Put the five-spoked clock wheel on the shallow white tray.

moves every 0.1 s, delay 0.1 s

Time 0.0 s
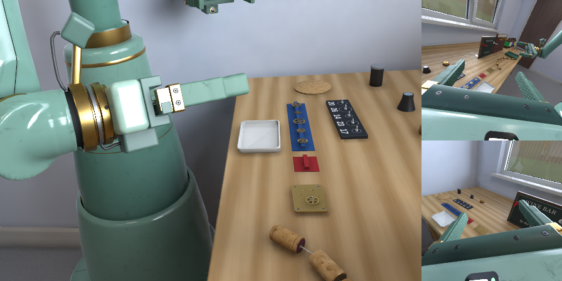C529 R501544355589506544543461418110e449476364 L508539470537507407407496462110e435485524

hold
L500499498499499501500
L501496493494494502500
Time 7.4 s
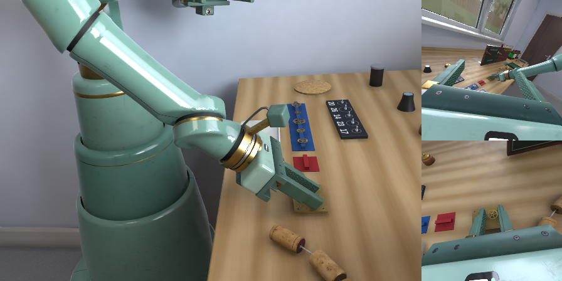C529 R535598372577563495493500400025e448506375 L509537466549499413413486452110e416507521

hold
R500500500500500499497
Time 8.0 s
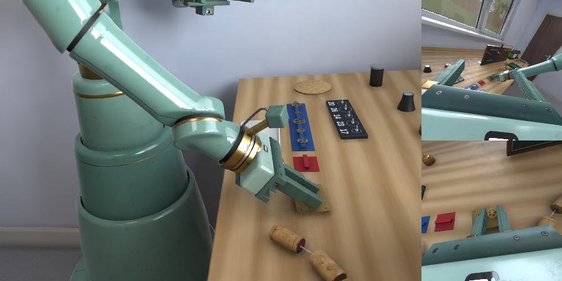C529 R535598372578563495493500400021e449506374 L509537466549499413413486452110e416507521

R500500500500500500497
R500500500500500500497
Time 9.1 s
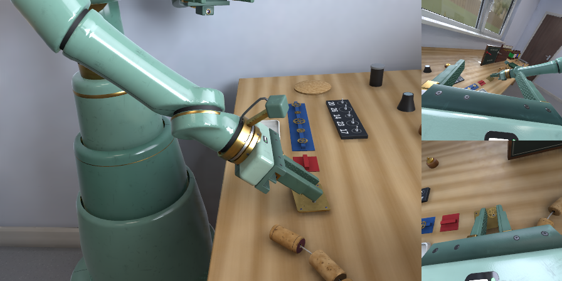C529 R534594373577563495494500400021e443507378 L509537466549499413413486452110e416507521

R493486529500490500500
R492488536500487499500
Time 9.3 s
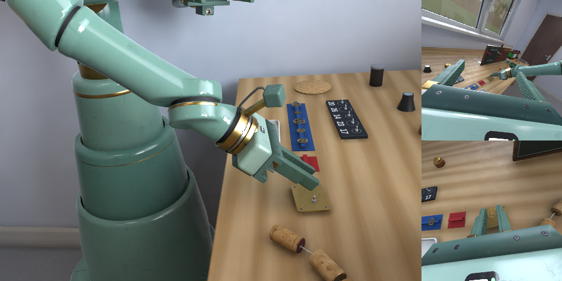C529 R533591377577563499498500400021e438507383 L509537466549499413413486452110e416507521

R491491542500484499500e488496495
R490494545501483500500e492496492
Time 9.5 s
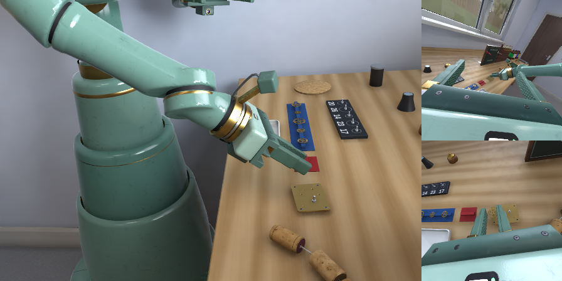C529 R531589384577563505507500400021e434507384 L509536466549498413413486452110e416507521

R490496546501483500500e496496489
R489498545500483500500e501497487
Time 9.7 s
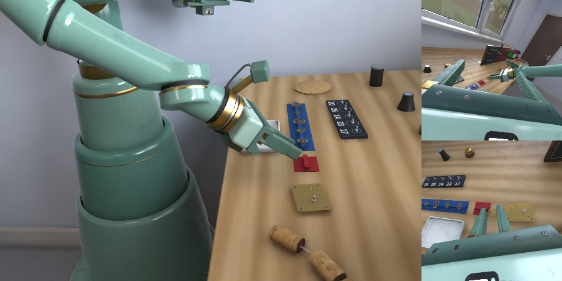C529 R529588394576563515520500402021e432506383 L509536466549499413413486452110e416506521

R489500545500483500497
R489503544501483501500
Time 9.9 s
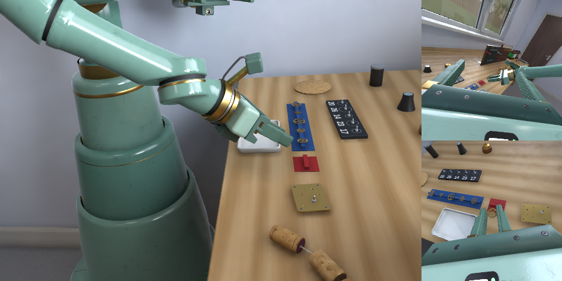C529 R527587404574563524532499405021e432505381 L509536466549499413413486452110e416506521

R489506544501483501497
R489508541500484500497
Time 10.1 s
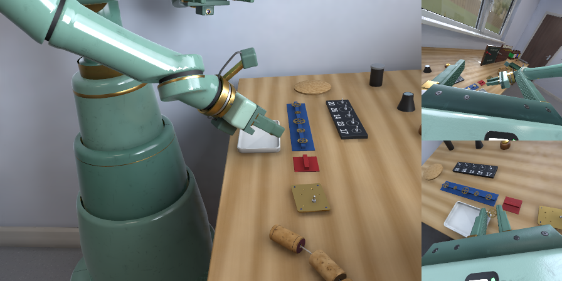C529 R524588413570563533543500410021e434505379 L509536466549499413413486452110e416506521

R490509534500487500497
R492510525500490501500
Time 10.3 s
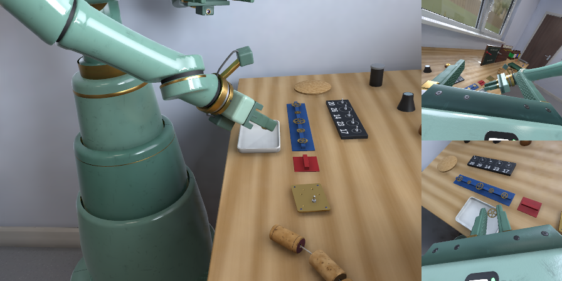C529 R522589423566563541553500415021e439505375 L509537466549499413413486452110e416506521

R495511516500494501497
R497508509500497500497
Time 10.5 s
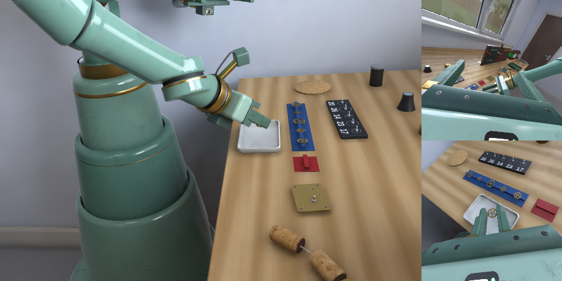C529 R520592429562563546560500420021e445505373 L509536466549499413413486452110e416506521

hold
hold
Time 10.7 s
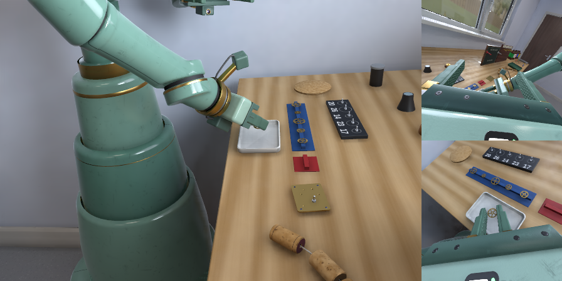C529 R519594431561563548561500421021e450505372 L509537466549499413413486452110e416506521

hold
R501503501500500500497
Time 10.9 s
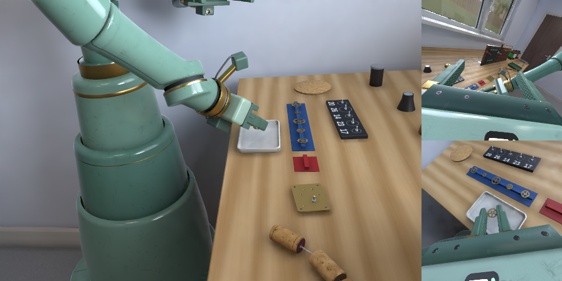C529 R519594431561563548562500421021e450505372 L509536466549499413413486452110e416506521

R502506501500500500497
R502508500500501500497
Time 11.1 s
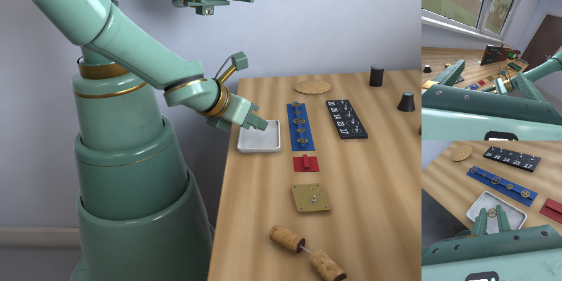C529 R519594431561563548562500421021e452505372 L509536466549499413413486452110e416506521

R501508499500500500497
R500507500
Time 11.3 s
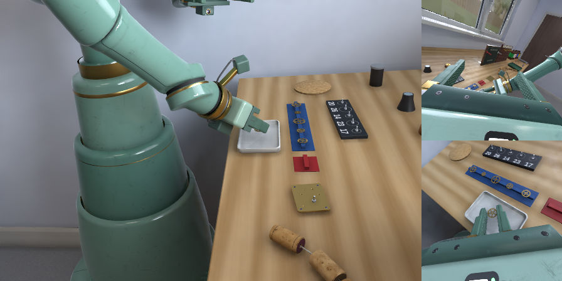C529 R519596431561563548561500421021e454505372 L509537466549499413413486452110e416506521

R500505499500500500497
R500503500500500501497
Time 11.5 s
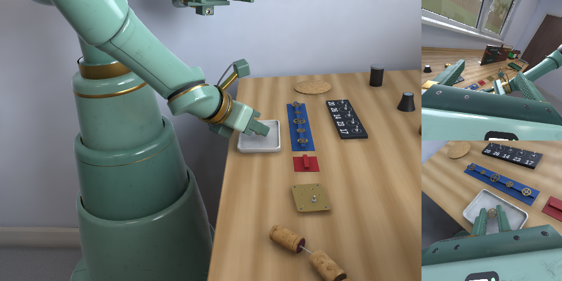C529 R519598431561563548562500421021e457505373 L509536466549499413413486452110e416506521

R500502500
R500501500500500500497
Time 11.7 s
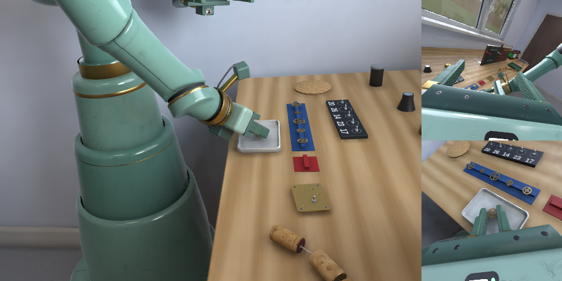C529 R519598431561563548562500421021e458505373 L509537466549499413413486452110e416506521

R500500500500500500497
R500500500
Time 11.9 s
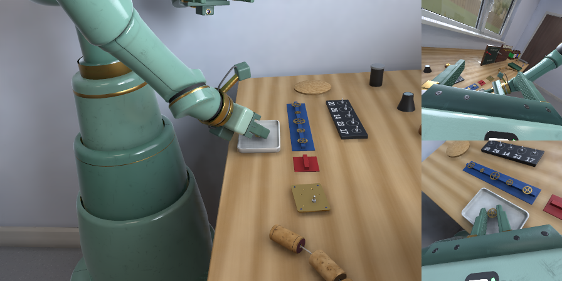C529 R520599431561563548562500421021e458505373 L509537466549499413413486452110e416506521

hold
R500500500500500499523
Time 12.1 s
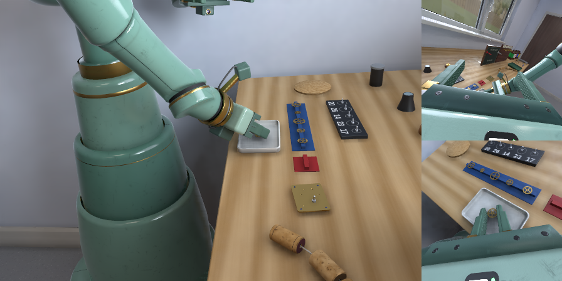C529 R520599431561563548562501421021e458505373 L509537466549499413413486452110e416506521

hold
hold
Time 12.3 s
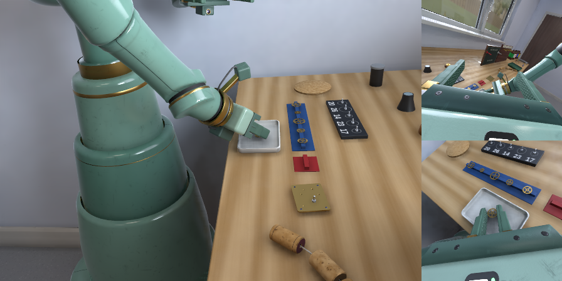C529 R520599431561563548562500421021e459505373 L509537466549499413413486452110e416506521

hold
hold
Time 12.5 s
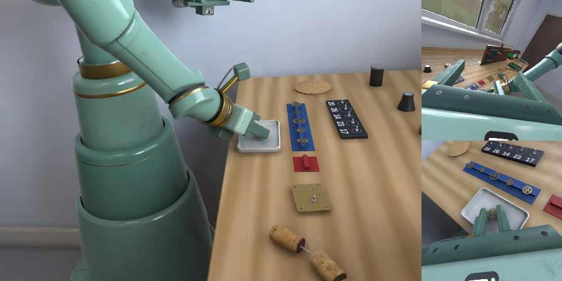C529 R520599431561563548562500421021e459505374 L509537466549499413413486452110e416506521

hold
hold
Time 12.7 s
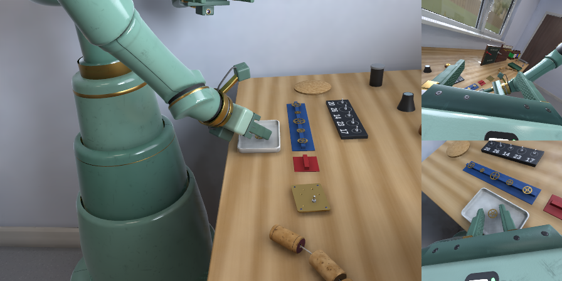C529 R520599431561563548562500421044e459505374 L509537466549499413413486452110e416506521

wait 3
R500499500
R499495500
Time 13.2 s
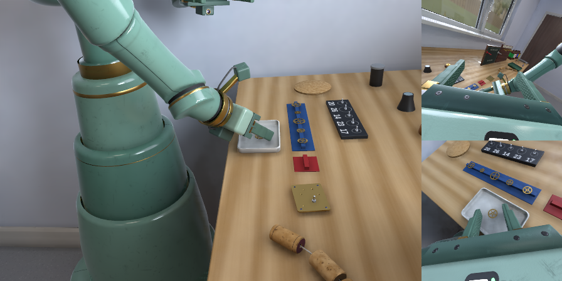C529 R520599431561563548562500421044e459505374 L509537466549499413413486452110e416506521

R498490500
R496482500500500501500
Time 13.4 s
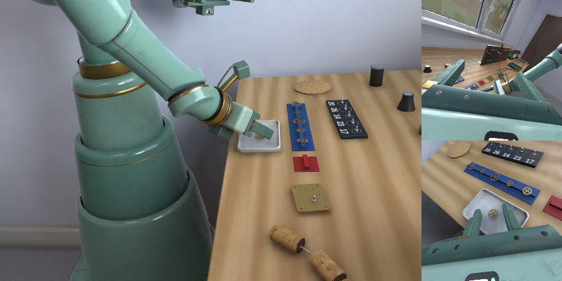C529 R519597431561563548562500421044e458505373 L509537466549499413413486452110e416506521

R495475501501500500500
R494469499e436502525
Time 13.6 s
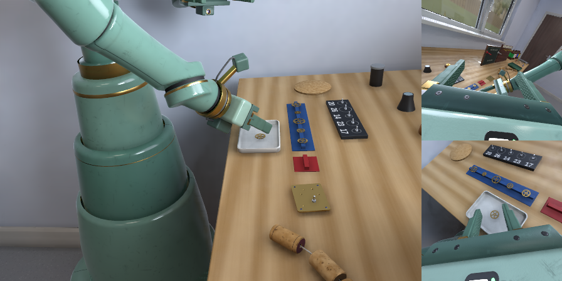C529 R519593431560564548562501421044e451505372 L509537466549499413413486452110e416506521

R493466495e439500530
R492471491e456495519
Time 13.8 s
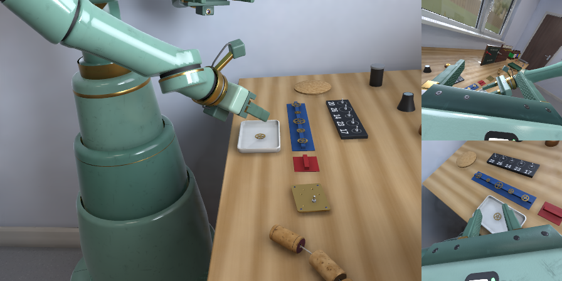C529 R517586431561563549562501421044e438505376 L509536466549499413413486452110e416506521

R495475494e473494509
R498485497e486496504
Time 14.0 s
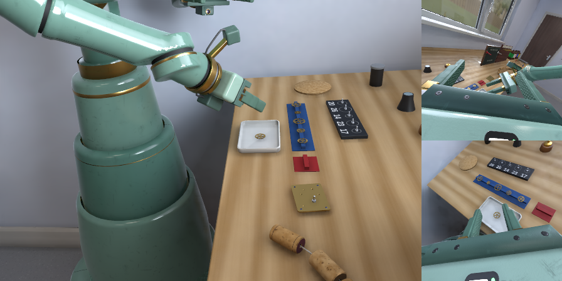C529 R516580429561563548562500421044e428504381 L509536466549498413413486452110e416507521

R499494500e495499501
Re499500500
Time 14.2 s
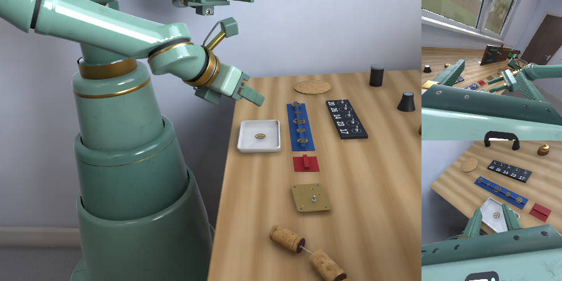C529 R515578428561563548562500421044e424503382 L509537466549499413413486452110e416506521

R500500500499500500500
hold
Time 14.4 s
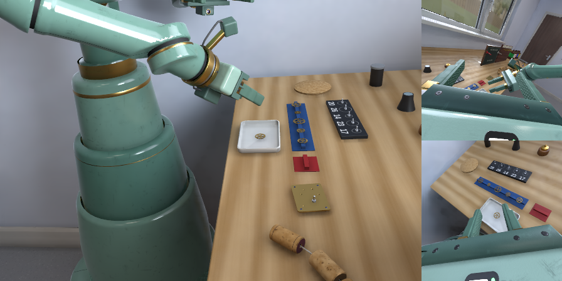C529 R515578428561563548562500421044e424503382 L509536466549499413413486452110e416507521

hold
R500499501
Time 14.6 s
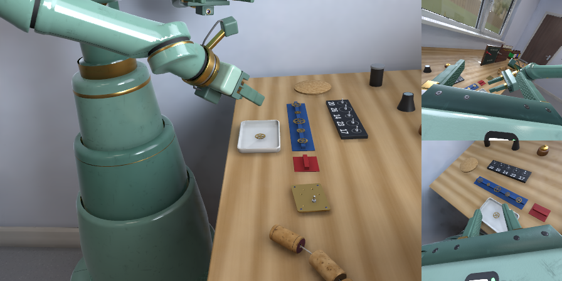C529 R515578428561563548562500421044e424503382 L509537466549499413413486452110e416507521

hold
hold
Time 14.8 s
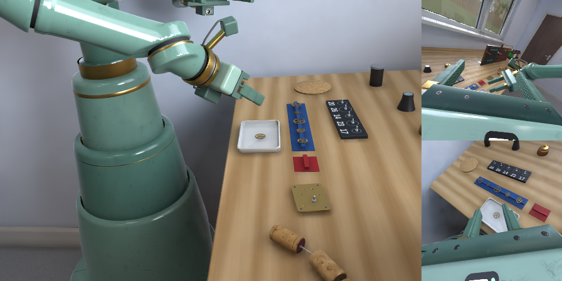C529 R515578428561563548562500421044e424503383 L509537466549499413413486452110e416507521

R500500500
hold
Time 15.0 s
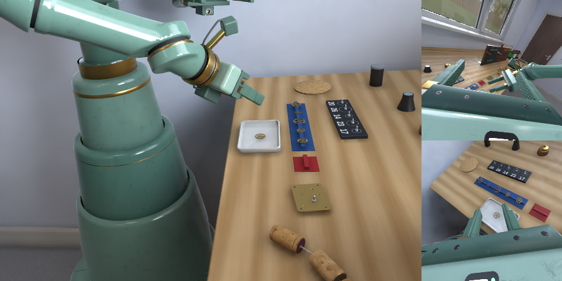C529 R515578428561563548562500421044e424503383 L509537466549499413413486452110e416507521

hold
hold
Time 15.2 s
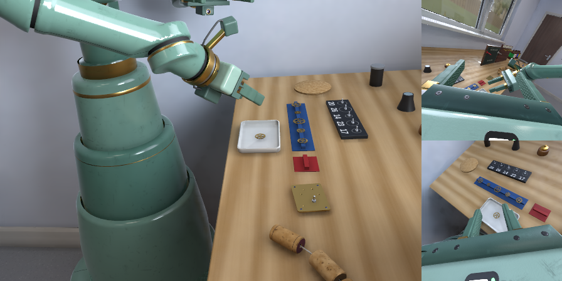C529 R515578428561563548562500421044e424503383 L509537466549499413413486452110e416507521

hold
hold
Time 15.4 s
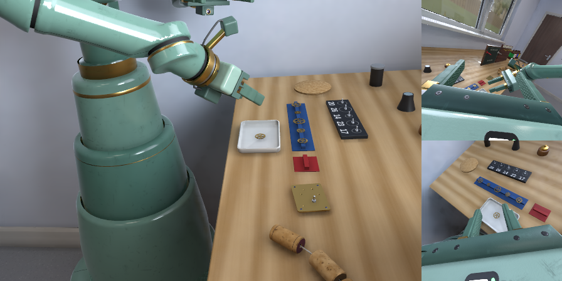C529 R515578428561563548562500421044e424503383 L509537466549499413413486452110e416507521

hold
hold
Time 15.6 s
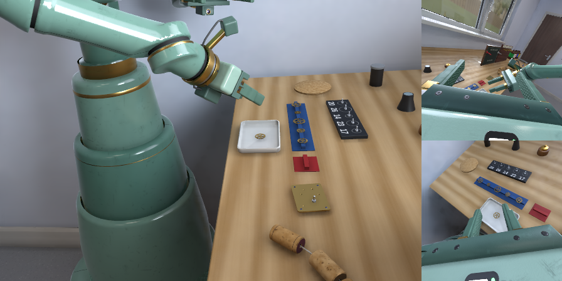C529 R515578428561563548562500421044e424503383 L509536466549499413413486452110e416507521

done
